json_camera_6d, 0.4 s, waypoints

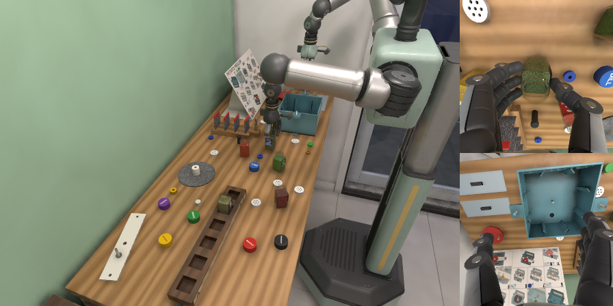R 388 -406 1484, 5 79 61, -36 58 -73, 126, tips 0 -75 145, 23 74 147, 0 74 147, -23 74 147. L 193 -82 1379, 6 80 60, -46 55 -70, 40, tips 0 29 145, 23 -27 146, 0 -29 147, -23 -29 146. Base. Camera 859, -5 -80 -60
{"right": {"position": [0.388, -0.406, 1.484], "rotation": [0.930, 0.186, -0.316, -0.364, 0.578, -0.731], "gripper": 0.126, "thumb": [0.000, -0.075, 0.145], "index": [0.023, 0.074, 0.147], "middle": [0.000, 0.074, 0.147], "ring": [-0.023, 0.074, 0.147]}, "left": {"position": [0.193, -0.082, 1.379], "rotation": [0.888, 0.234, -0.395, -0.456, 0.555, -0.696], "gripper": 0.040, "thumb": [0.000, 0.029, 0.145], "index": [0.023, -0.027, 0.146], "middle": [0.000, -0.029, 0.147], "ring": [-0.023, -0.029, 0.146]}, "base": [0.000, 0.000, 0.000]}

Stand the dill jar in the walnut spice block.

{"right": {"position": [0.389, -0.406, 1.484], "rotation": [0.930, 0.187, -0.316, -0.364, 0.578, -0.731], "gripper": 0.126, "thumb": [0.000, -0.075, 0.145], "index": [0.023, 0.074, 0.147], "middle": [0.000, 0.074, 0.147], "ring": [-0.023, 0.074, 0.147]}, "left": {"position": [0.166, -0.126, 1.291], "rotation": [0.941, 0.158, -0.300, -0.335, 0.579, -0.744], "gripper": 0.026, "thumb": [0.000, 0.019, 0.142], "index": [0.023, -0.023, 0.146], "middle": [0.000, -0.022, 0.146], "ring": [-0.023, -0.023, 0.145]}, "base": [0.000, 0.000, 0.000]}
